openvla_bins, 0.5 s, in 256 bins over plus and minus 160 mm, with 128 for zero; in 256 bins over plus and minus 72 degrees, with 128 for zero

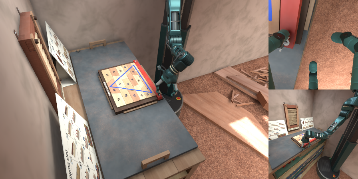R 205 2 1099, -2 69 73, 99 -10 11, 85, tips 0 -59 153, 41 24 153, -41 23 152. Base. Camera 872, 1 -69 -72

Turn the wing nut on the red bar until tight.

128 128 128 128 128 128 116 128 136 125 128 128 128 128 128 128 128 128 128
